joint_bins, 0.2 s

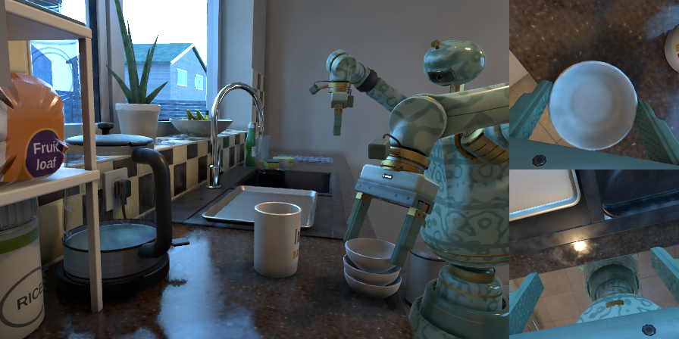R joints 138 10 -99 87 -90 110 -141, 447 3 218, 0 0 -100, 0 -100 0, 110. L joints 43 113 -44 103 111 -70 62, 396 631 70, 28 24 -93, 64 -77 0, 84. Torso joints 249. Camera 475 1166 267, 20 -97 -16, -98 -21 3

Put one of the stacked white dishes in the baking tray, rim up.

128 128 128 128 128 128 128 255 128 135 137 128 140 118 127 171 128
